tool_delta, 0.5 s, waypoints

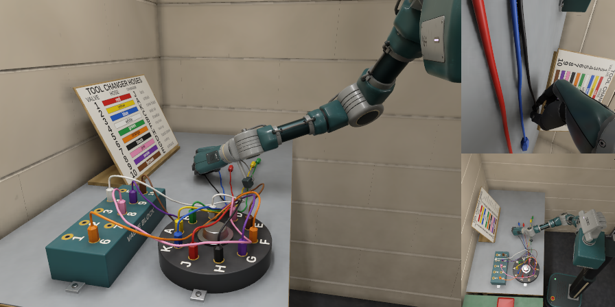R -85 392 970, -21 57 79, -95 5 -30, 2, tips 16 34 124, 16 59 126, 6 44 72, -10 40 64, -21 39 58. Base. Camera 404, 0 32 95, 100 -1 0

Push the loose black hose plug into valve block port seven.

R493499492501501498498t502526488i506471486m500500494r500500494l501500496 B500500500
